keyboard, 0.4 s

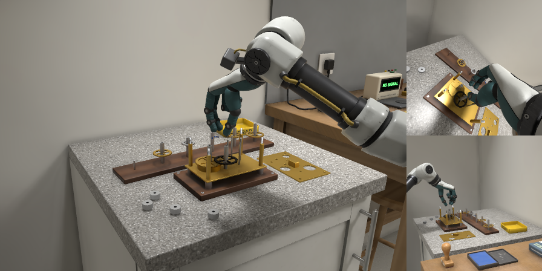R 40 232 729, -6 99 8, -66 -10 75, 14, tips 15 32 124, 24 61 125, 6 61 125, -10 40 66, -21 39 60. Base. Camera 1227, 0 32 95, 100 0 0

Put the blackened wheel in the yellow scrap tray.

> d7 s4 x1
